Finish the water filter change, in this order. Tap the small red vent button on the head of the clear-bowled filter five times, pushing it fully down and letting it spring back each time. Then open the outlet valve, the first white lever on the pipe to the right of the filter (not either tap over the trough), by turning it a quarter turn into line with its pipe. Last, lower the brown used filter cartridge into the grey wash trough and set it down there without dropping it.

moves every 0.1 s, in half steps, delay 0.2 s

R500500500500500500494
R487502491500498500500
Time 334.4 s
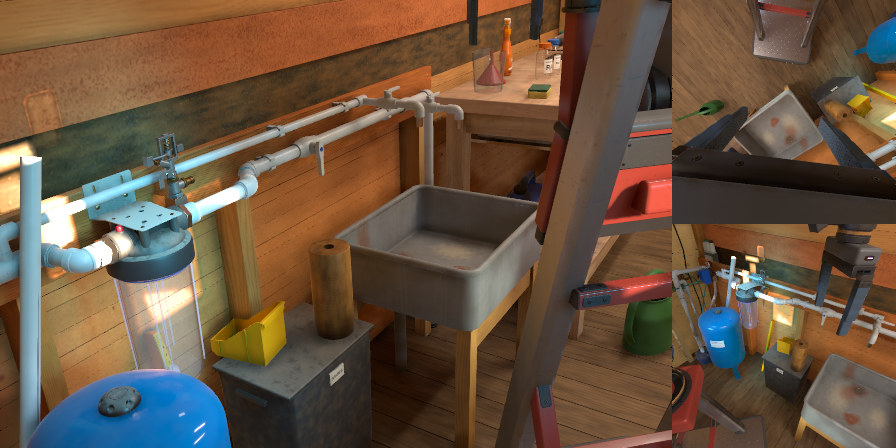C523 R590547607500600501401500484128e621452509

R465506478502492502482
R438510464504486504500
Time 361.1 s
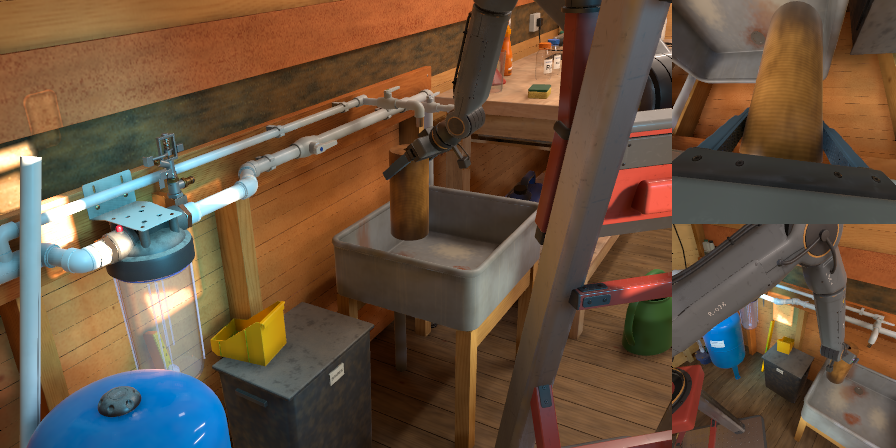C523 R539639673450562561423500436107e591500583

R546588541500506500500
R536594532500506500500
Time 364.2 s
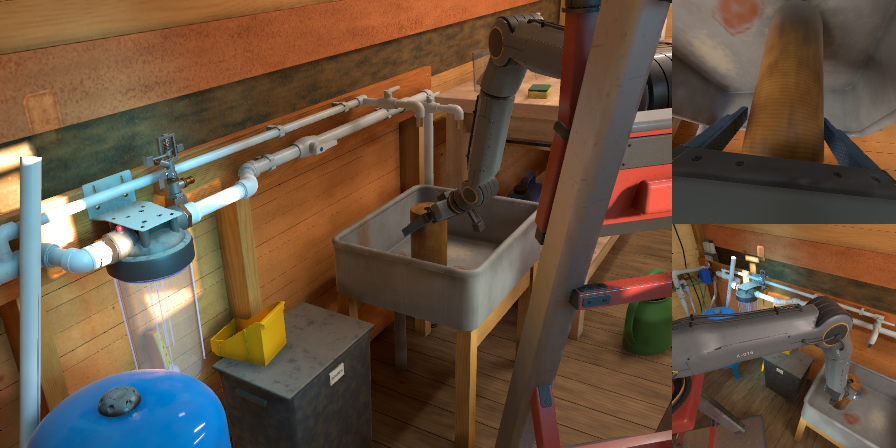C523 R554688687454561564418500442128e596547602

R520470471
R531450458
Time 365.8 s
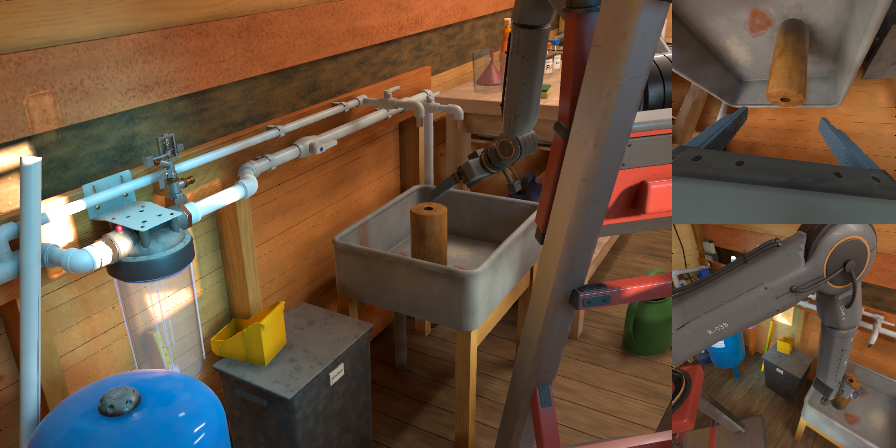C523 R570652664454561564418500442128e607506592

hold
hold
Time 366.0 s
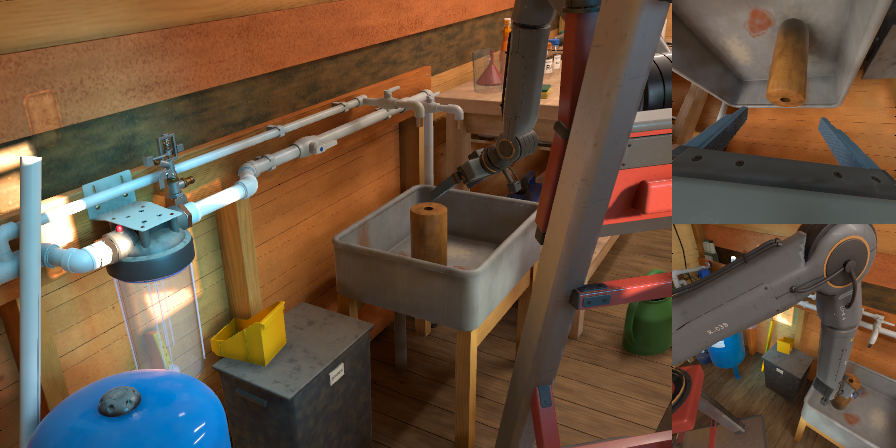C523 R570652664454561564418500442128e607506592

hold
hold
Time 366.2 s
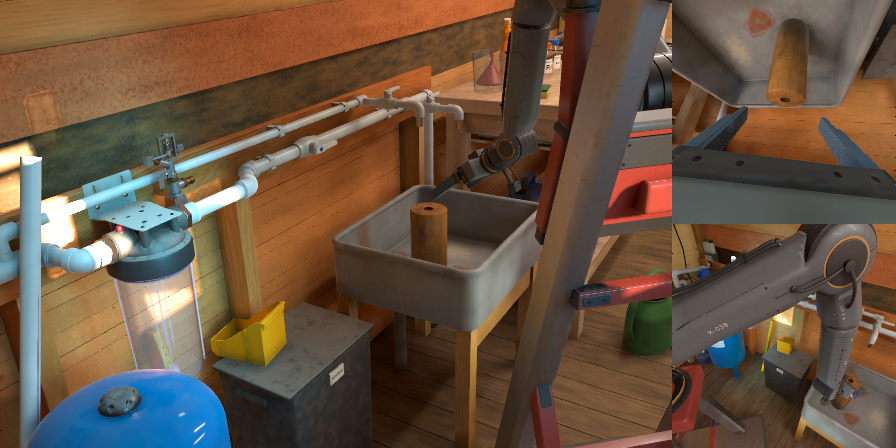C523 R570652664454561564418500442128e607506592

done
